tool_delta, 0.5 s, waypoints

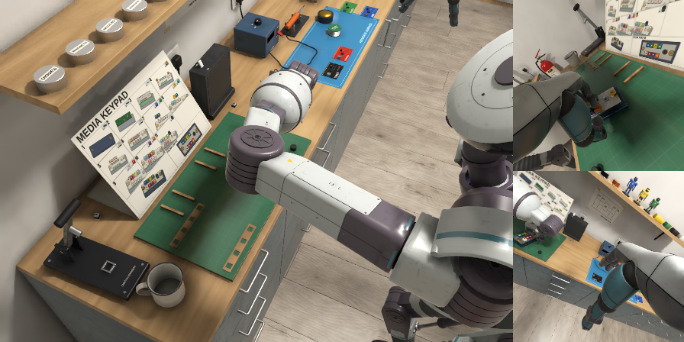R 487 691 1159, 0 100 0, -86 0 51, 119, tips 21 -14 152, 30 130 154, 6 130 155. L 36 1047 961, -5 100 -5, 62 7 78, 10, tips 24 -36 134, 27 -78 133, 9 -54 93. Camera 1097, 1 77 64, 100 -1 0

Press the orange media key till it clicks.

R499503501500500500500t500500500i500500500 L500502496499499501505t500501499i497491509m500500500
